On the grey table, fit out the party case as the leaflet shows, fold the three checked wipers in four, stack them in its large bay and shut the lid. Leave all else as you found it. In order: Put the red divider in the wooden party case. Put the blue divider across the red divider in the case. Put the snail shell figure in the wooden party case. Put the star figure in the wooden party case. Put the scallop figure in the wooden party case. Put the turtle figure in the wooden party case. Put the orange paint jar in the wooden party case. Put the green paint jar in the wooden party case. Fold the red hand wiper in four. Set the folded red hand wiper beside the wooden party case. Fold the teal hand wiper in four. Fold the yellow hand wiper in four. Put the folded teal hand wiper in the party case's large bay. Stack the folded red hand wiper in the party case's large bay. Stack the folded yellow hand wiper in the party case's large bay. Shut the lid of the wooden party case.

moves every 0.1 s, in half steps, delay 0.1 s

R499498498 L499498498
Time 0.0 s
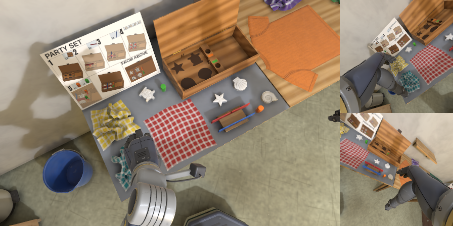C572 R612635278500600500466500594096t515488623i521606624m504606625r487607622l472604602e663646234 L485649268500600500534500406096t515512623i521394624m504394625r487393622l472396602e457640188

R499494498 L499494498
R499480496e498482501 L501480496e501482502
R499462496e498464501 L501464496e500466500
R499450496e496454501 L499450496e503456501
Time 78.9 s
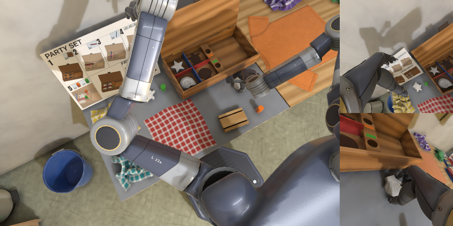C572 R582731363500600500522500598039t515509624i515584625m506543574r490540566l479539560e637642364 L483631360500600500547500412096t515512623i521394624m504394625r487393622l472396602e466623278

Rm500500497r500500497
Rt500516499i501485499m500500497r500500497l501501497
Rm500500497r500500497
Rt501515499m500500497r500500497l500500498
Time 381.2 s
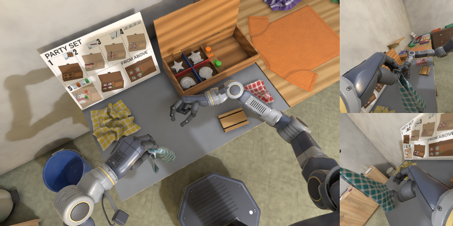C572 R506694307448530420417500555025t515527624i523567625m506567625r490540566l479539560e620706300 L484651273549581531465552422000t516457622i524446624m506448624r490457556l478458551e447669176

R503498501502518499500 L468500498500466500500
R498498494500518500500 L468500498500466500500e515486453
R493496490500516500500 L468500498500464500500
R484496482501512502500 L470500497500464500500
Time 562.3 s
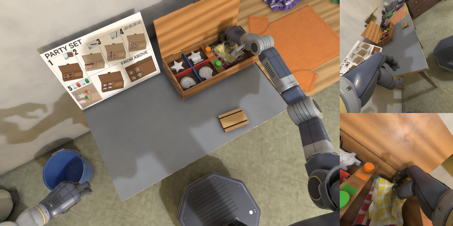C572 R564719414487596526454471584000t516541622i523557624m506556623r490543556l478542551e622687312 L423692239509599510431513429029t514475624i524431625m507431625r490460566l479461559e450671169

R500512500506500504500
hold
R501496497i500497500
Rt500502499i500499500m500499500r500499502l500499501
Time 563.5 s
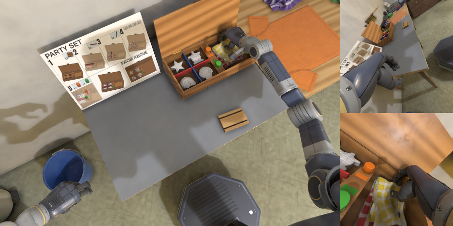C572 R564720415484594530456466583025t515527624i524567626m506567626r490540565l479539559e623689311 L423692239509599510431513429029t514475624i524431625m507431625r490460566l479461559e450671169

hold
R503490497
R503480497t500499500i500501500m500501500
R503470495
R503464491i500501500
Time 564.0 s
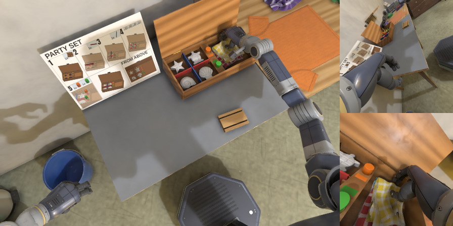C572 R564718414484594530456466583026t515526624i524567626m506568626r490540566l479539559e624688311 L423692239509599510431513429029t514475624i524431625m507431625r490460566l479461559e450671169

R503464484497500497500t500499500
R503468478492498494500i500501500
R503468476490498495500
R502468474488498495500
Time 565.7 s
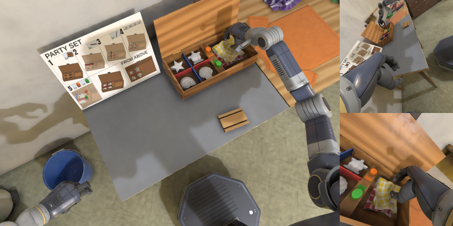C572 R566706403493599513452485587030t515524624i524569626m506569626r490540566l479539559e627681313 L423692239509599510431513429029t514475624i524431625m507431625r490460566l479461559e450671169

R517520486484500490500
R517520486484500490500e494482508
R519520486482500491500
R519520486482500491500
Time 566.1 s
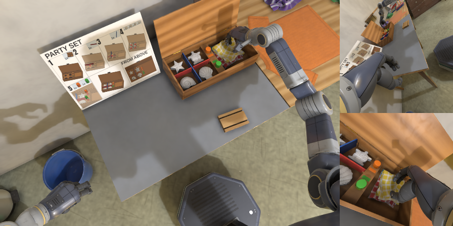C572 R569710401499600502452498587030t515524624i524569626m506569626r490540566l479539559e626679314 L423692239509599510431513428029t514475624i524431625m507431625r490460566l479461559e450671169

R517522486482500491500
R515522487484500490500
R513524489487500492500
R510526493487500494500
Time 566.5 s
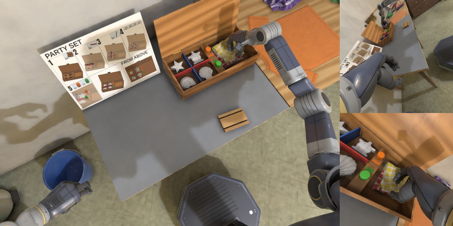C572 R573715397506599490452512587030t515524624i524569626m506569626r490540566l479539559e624676316 L423692239509599510431513429029t514475624i524431625m507431625r490460566l479461559e450671169

R506528494490500495500
R503528495492500496500
R503528497492500496500
R501524497492500496500
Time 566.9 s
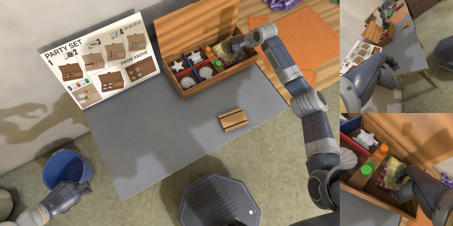C572 R574721396510598482453520586030t515524624i524569626m506569626r490540566l479539559e621676316 L423692239509599510431513429029t514475624i524431625m507431625r490460566l479461559e450671169

R501516497495500497500
R501510497497500499500
R500504494
R497500490
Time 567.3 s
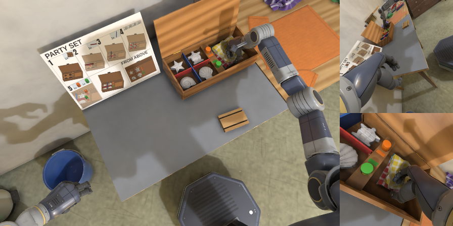C572 R574725396512597479453524585030t515524624i524569626m506569626r490540566l479539559e617676317 L423692239509599510431513429029t514475624i524431625m507431625r490460566l479461559e450671169

R495500491
R495500491
R494498489
R494498489
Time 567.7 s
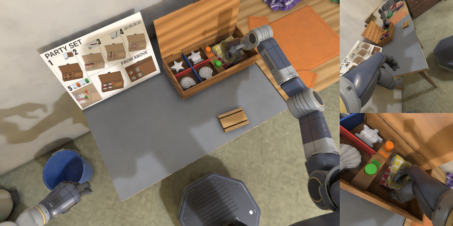C572 R572725394512597479453524585030t515524624i524569626m506569626r490540566l479539559e618677316 L423692239509599510431513429029t514475624i524431625m507431625r490460566l479461559e450671169

R494498489
R494498489
R495498491
R495498491
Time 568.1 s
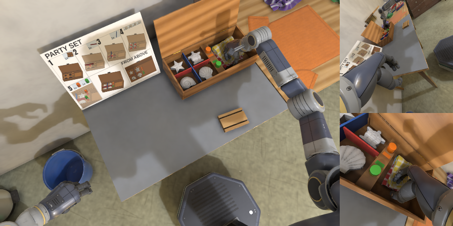C572 R571725392512597479453524585030t515524624i524569626m506569626r490540566l479539559e619678316 L423692239509599510431513429029t514475624i524431625m507431625r490460566l479461559e450671169

R496500493
hold
hold
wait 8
R500498494
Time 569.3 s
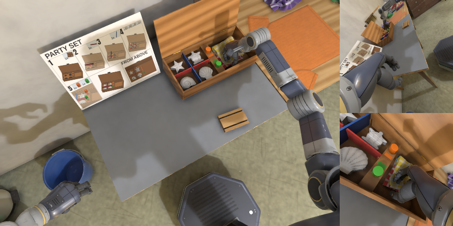C572 R570725391512597479453524585030t515524624i524569626m506569626r490540566l479539559e619679316 L423692239509599510431513429029t514475624i524431625m507431625r490460566l479461559e450671169

R497498490
R494498489
R497498490
R498498494
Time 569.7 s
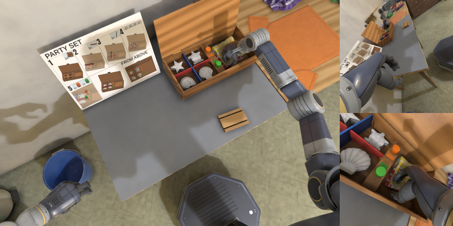C572 R569725390512597479453524585030t515524624i524569626m506569626r490540566l479539559e619679315 L423692239509599510431513429029t514475624i524431625m507431625r490460566l479461559e450671169

hold
hold
hold
R502490499503500501500
R502478499505500503500
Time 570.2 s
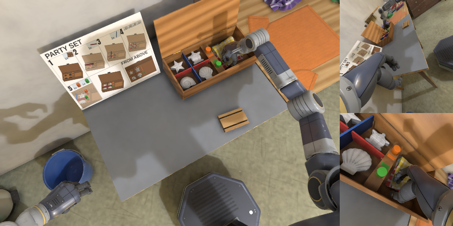C572 R568725390512597479453524585030t515524624i524569626m506569626r490540566l479539559e620679315 L423692239509599510431513429029t514475624i524431625m507431625r490460566l479461559e450671169

R501466502508500504500e515488501
R501458504511500507500
R501454504513500508500
R501454504513500508500
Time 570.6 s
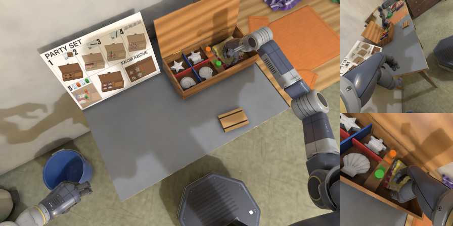C572 R568717391508599486452516586030t515524624i524569626m506569626r490540566l479539559e624678315 L423692239509599510431513429029t514475624i524431625m507431625r490460566l479461559e450671169

R502456506515500508500
R504456507515500508500
R507456508516500510500
R509456508516500510500
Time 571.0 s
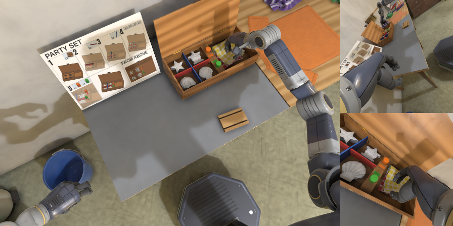C572 R568709392503600496452505587030t515524624i524569626m506569626r490540566l479539559e627678314 L423692239509599510431513429029t514475624i524431625m507431625r490460566l479461559e450671169

R513458508516500510500
R514460510515500508500
R513464508515500508500
R511468507513500506500
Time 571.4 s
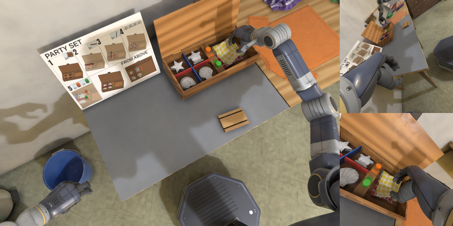C572 R570698395496600509452490587030t515524624i524569626m506569626r490540566l479539559e632679313 L423692239509599510431513429029t514475624i524431625m507431625r490460566l479461559e450671169

R510476505508500506500
R508482504506498504500
hold
hold
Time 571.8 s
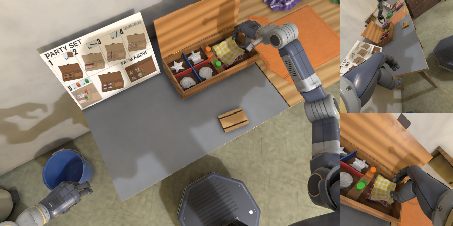C572 R571694397492599514452484586030t515524624i524569626m506569626r490540566l479539559e634680312 L423692239509599510431513429029t514475624i524431625m507431625r490460566l479461559e450671169

hold
hold
B501500500
R504498499 B508500500
B521500500
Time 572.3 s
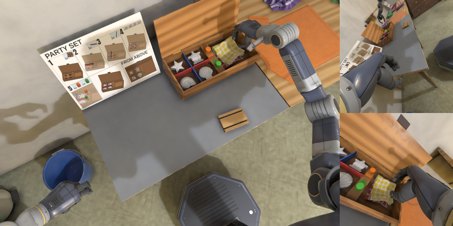C572 R571694397492599515452483586030t515524624i524569626m506569626r490540566l479539559e634680312 L423692239509599510431513429029t514475624i524431625m507431625r490460566l479461559e450671170

B533500500
L497504509499500498500 B539500500
B538500500
R501498497 L503498497 B529500500
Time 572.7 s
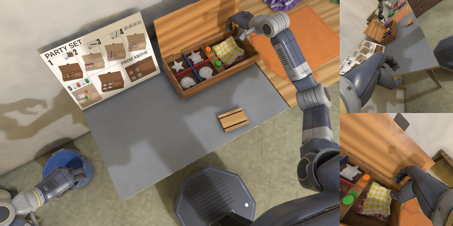C572 R564694410492599514452484586030t515524624i524569626m506569626r490540566l479539559e628680323 L416693252510599510432514428029t514475624i524431625m507431625r490460566l479461559e444671181

B514500501
R509490489503502501500
hold
hold
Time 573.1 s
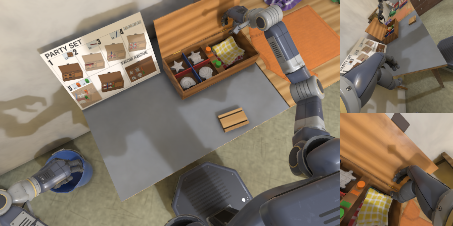C572 R562694415492599515452483586030t515524624i524569626m506569626r490540566l479539559e625680330 L414692256509599511432514428029t514475624i524431625m507431625r490460566l479461559e441672187

hold
R496506506
Re503494501
hold
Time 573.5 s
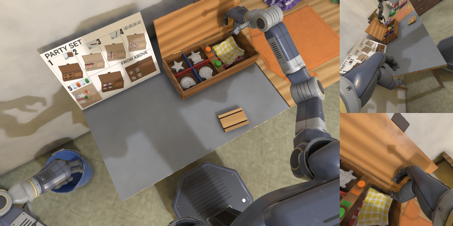C572 R561694415492599515452483586030t515524624i524569626m506569626r490540566l479539559e624680330 L413693257510599510432514428029t514475624i524431625m507431625r490460566l479461559e441672187

hold
hold
R494488500
R487474498503500501500
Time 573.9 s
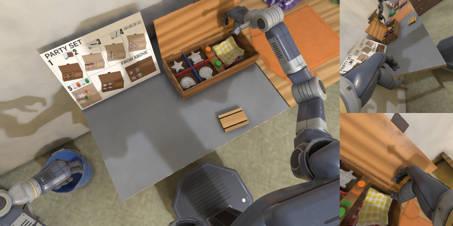C572 R562694415492599515452483586030t515524624i524569626m506569626r490540566l479539559e625679330 L414692256509599511432514428029t514475624i524431625m507431625r490460566l479461559e441672187

R478458497
R471446495505500503500
R469442495505500503500
R470444497505500503500
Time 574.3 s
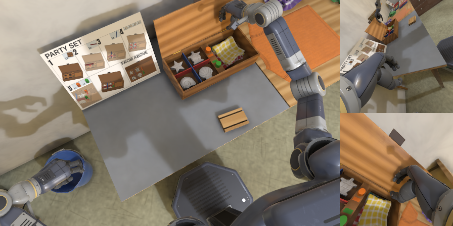C572 R556684414490598518453480586030t515524624i524569626m506569626r490540566l479539559e622675332 L414692256509599510432514428029t514475624i524431625m507431625r490460566l479461559e441672187

R470444497503500503500
R469444495503500503500e479462513
R468444498505502503500
R466444500
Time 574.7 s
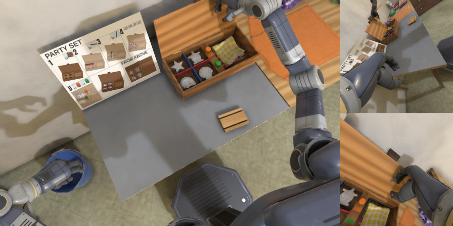C572 R549672414489597520453477585030t515524624i524569626m506569626r490540566l479539559e618668335 L414692256509599510432514428029t514475624i524431625m507431625r490460566l479461559e441672187

R465446503503500501500
R466446505503500501500
R466448505503500501500
R466448505503502501500
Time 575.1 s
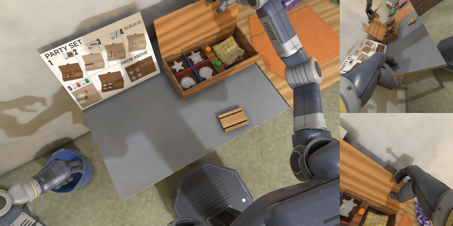C572 R541660415488597522454475585030t515524624i524569626m506569626r490540566l479539559e610660337 L414692256509599510432514428029t514475624i524431625m507431625r490460566l479461559e441672187

R468454504503502501500
R472460503503500501500
R480468502503500501500
R488476502
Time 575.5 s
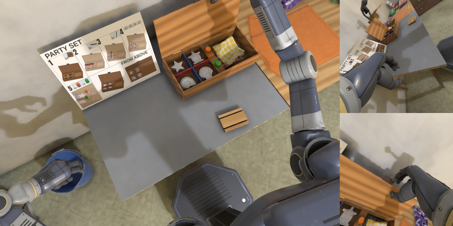C572 R534651416488596524454473585030t515524624i524569626m506569626r490540566l479539559e602651337 L413693256509599510432514428029t514475624i524431625m507431625r490460566l479461559e441672187

hold
hold
R504500499
hold
hold
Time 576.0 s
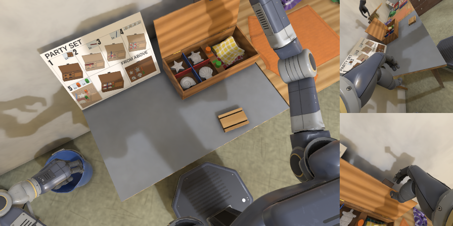C572 R532649417487596524455473585030t515524624i524569626m506569626r490540566l479539559e599649337 L414692256509599510432514428029t514475624i524431625m507431625r490460566l479461559e441672187

R499500503
R495502510
R490502516
R488502521
R486502521
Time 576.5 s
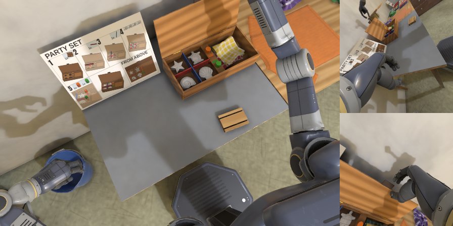C572 R531650419487596524455473585030t515524624i524569626m506569626r490540566l479539559e597648337 L414692256509599510432514428029t514475624i524431625m507431625r490460566l479461559e441672187

R488502521
R490508520
R491512518
R494518514
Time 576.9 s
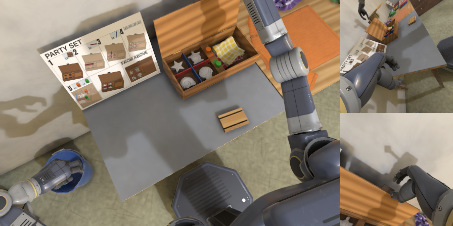C572 R527651424487596524454473585030t515524624i524569626m506569626r490540566l479539559e590645336 L413693256509599510432514428029t514475624i524431625m507431625r490460566l479461559e441672187

R495522512
R498526507
R501526502i500499500m500499500
R506528498t500501500
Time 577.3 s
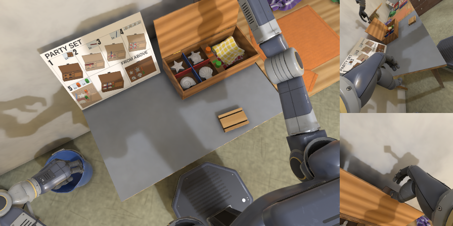C572 R525655427487596524454473585030t515524624i524569626m506569626r490540566l479539559e587646335 L413693256509599510432514428029t514475624i524431625m507431625r490460566l479461559e441672187

R506528494t500500501i500499500
R506524492t500505499i500497499m500497499r500500499e520522502
R506520492t500502500i500499500m500499500r500500501e518514503
R506516494t500501500r500500501
